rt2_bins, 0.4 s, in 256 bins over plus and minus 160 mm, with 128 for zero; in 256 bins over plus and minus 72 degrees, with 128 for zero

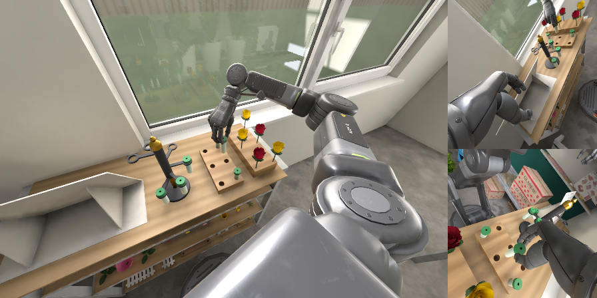R 412 -297 192, 0 0 -100, -31 95 0, 22, tips 15 28 125, 24 65 125, 6 65 126, -10 41 59, -21 41 53. L 313 297 402, 0 0 -100, -71 71 0, 46, tips 15 -16 124, 24 -77 125, 6 -78 125, -10 -40 66, -21 -39 59. Base. Head -35 47. Camera 57 -47 589, 56 -40 -73, -58 -82 0

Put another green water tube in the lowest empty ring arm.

0 148 179 173 128 128 111 235 128 128 128 127 127 128 127 127 127 128 129 127 128 128 127 128 128 128 128 128 128 131 128 128 128 128 128 128 128 128 128 128 128 128 128 128 128 128 128 128 128 128
